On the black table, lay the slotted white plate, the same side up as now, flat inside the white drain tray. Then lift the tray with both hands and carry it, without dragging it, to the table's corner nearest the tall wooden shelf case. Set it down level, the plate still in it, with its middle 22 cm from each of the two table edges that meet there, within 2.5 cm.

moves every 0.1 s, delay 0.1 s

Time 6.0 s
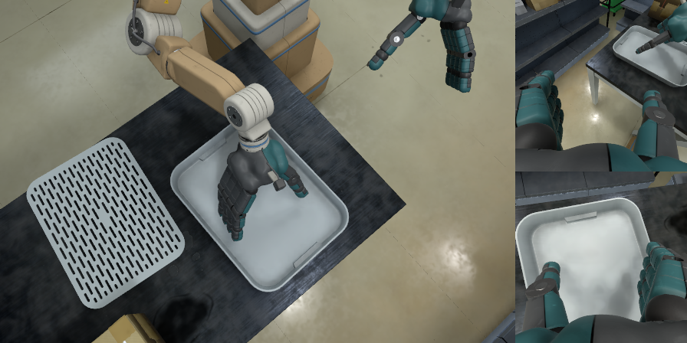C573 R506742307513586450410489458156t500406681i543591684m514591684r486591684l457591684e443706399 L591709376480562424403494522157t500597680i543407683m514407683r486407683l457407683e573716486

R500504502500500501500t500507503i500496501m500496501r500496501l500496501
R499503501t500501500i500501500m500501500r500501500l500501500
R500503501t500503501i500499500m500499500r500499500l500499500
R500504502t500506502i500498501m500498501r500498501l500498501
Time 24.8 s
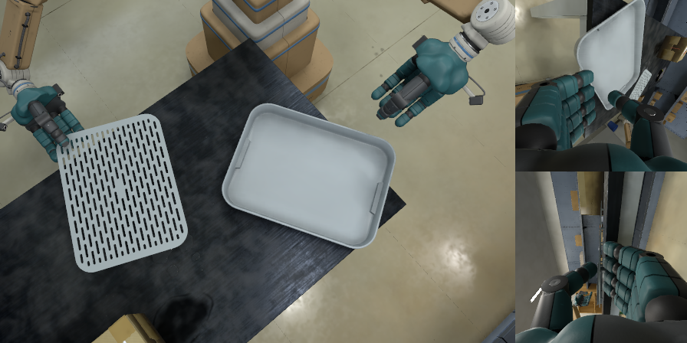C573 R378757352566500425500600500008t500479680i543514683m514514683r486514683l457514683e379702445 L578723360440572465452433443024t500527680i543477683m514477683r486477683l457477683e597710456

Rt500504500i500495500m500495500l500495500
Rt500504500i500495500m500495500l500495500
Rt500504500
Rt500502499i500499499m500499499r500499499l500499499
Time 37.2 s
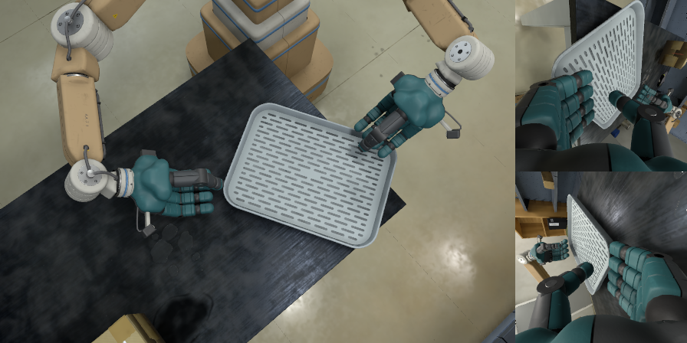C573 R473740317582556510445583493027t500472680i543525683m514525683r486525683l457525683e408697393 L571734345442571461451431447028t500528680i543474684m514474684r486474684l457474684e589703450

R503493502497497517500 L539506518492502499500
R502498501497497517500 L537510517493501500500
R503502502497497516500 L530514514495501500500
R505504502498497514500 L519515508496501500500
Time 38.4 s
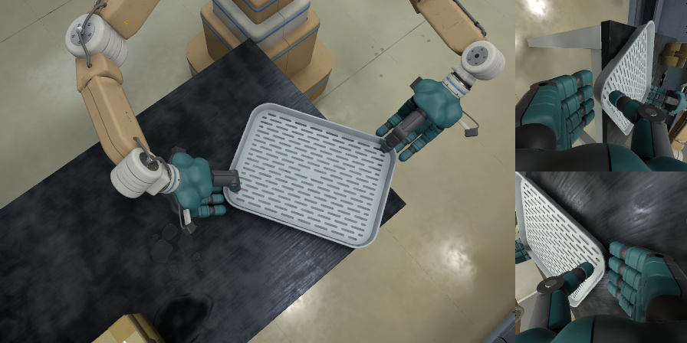C573 R481748317554583511418555483027t500472680i543525683m514525683r486525683l457525683e415699387 L587748348442567454448426458028t500528680i543475684m514475684r486475684l457475684e597714457

hold
R499500501
R499502502
R500503502
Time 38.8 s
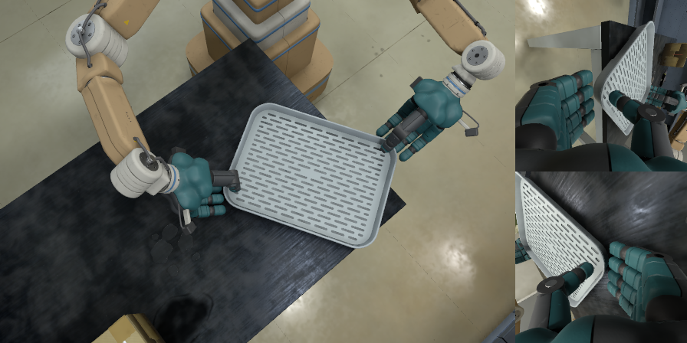C573 R481748317554583511418555483027t500472680i543525683m514525683r486525683l457525683e415700387 L587748348442567454448426458028t500528680i543475684m514475684r486475684l457475684e597714457

R500503502
R500503502
R499504502
R500498503
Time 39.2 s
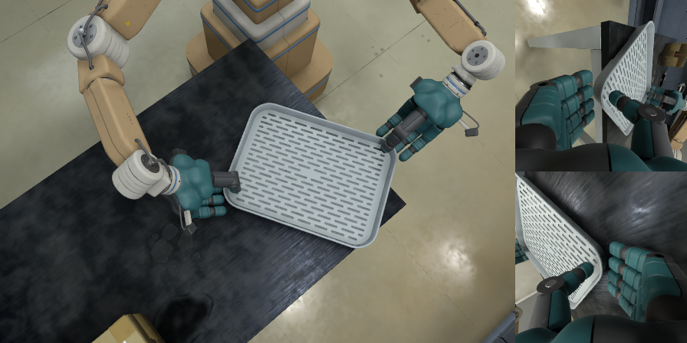C573 R481751317554583511418555483027t500472680i543525683m514525683r486525683l457525683e415701388 L587748348442567454448426458028t500528680i543475684m514475684r486475684l457475684e597714457

R500497502r500501501l500501501
R500497502
hold
hold
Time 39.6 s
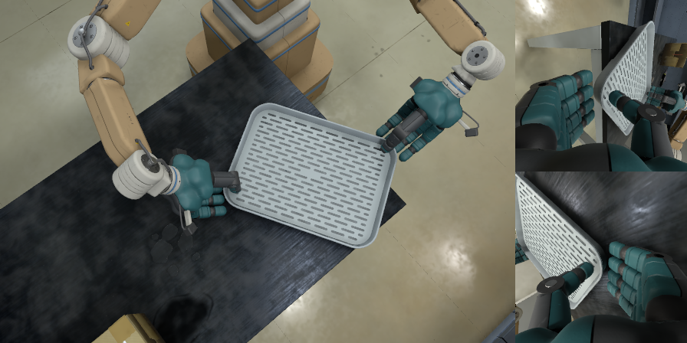C573 R481750317554583511418555483027t500472680i543525683m514525683r486525683l457525683e415701388 L587748348442567454448426458028t500528680i543475684m514475684r486475684l457475684e597714457

hold
R499499501i500499500m500499500r500499500 Lt500499500i500502500m500502500r500502500l500502500
R498499501t500504500i500496500m500496500r500496500l500496500 L500499503t500495500i500506500m500506500r500506500l500506500
Ri500496500m500496500r500496500l500496500 L500500503
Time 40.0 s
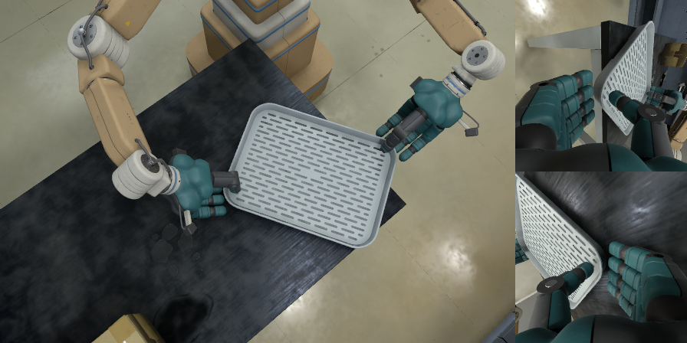C573 R481751317554583511418555483026t500472680i543524683m514524683r486524683l457524683e415701388 L587748348442567454448426458027t500528680i543476684m514476684r486476684l457476684e597714457

R499499502i500496500m500496500r500496500l500496500 L500500503t500495500i500505500m500505500r500505500l500505500
R499499502t500504500i500496500m500496500r500496500l500496500 L500500503t500495500i500506500m500506500r500506500l500506500
R499499502t500504500i500496500m500496500r500496500l500496500 Lt500495500i500505500m500505500r500505500l500505500
R499499502t500504500i500496500m500496500r500496500l500496500 L499499504t500495500i500505500m500505500r500505500l500505500
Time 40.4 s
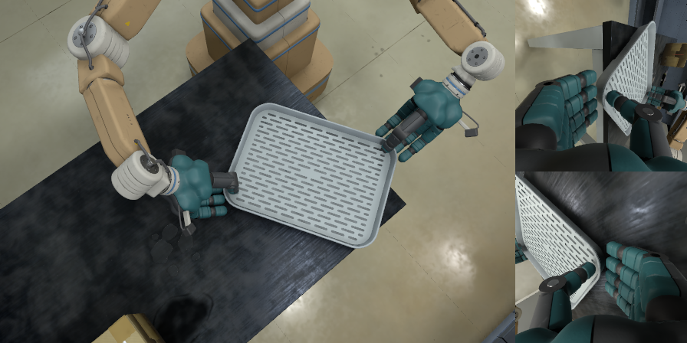C573 R480751317554583511418555483017t500476680i543519683m514519683r486519683l457519683e415701388 L587749348442567454448426458015t500523680i543483684m514483684r486483684l457483684e597714457

R499499502t500504500i500496500m500496500r500496500l500496500 L499500504t500495500i500505500m500505500r500505500l500505500
Rt500504500i500496500m500496500r500496500l500496500 Lt500500499i500505500m500505500r500505500l500505500
R499498501t500504500i500496500m500496500r500496500l500496500 L500499503t500501500i500505500m500505500r500505500l500505500
Rt500499500i500496500m500496500r500496500l500496500 Lt500498500i500501500m500501500r500501500l500501500
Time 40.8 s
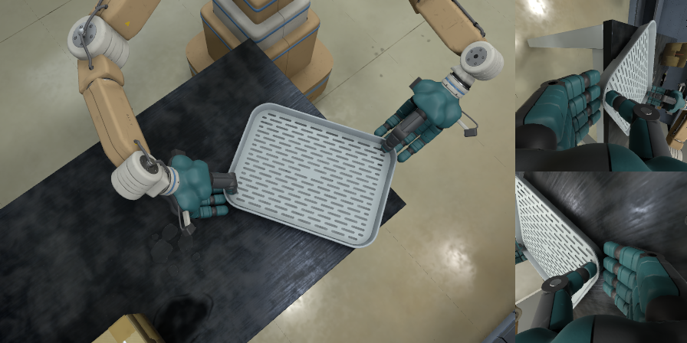C573 R480752317554583511418555483009t500480680i543515683m514515683r486515683l457515683e415701388 L587750348442567454448426458007t500521681i543488684m514488684r486488684l457488684e597715458

Ri500496500m500496500r500496500l500496500 Lt500492498i500501499m500501499r500501499l500501499
Ri500496500m500496500r500496500l500496500 Lt500487495i500503498m500503498r500503498l500503498
Rt500499500i500496500m500496500r500496500l500496500 Lt500482492i500505497m500505497r500505497l500505497
Rt500503499i500501500m500501500r500501500l500501500 Lt500482492i500505497m500506497r500506497l500505497
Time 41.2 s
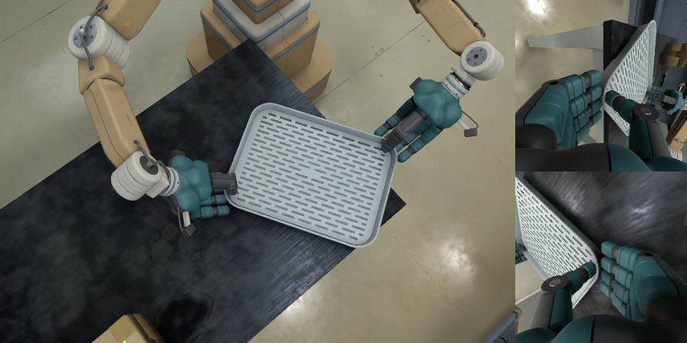C573 R480752317554583511418555483006t500478680i543510683m514510683r486510683l457510683e415702388 L587750348442567454448426458003t500519680i543490683m514490683r486490683l457490683e597715458

Rt500509497i500499499m500499499r500499499l500499499 Lt500482493i500506498l500506498
Rt500516494i500497498m500497498r500497498l500497498 Lt500482493
Rt500520492i500494497m500494497r500494497l500494497
Lm500506498r500506498
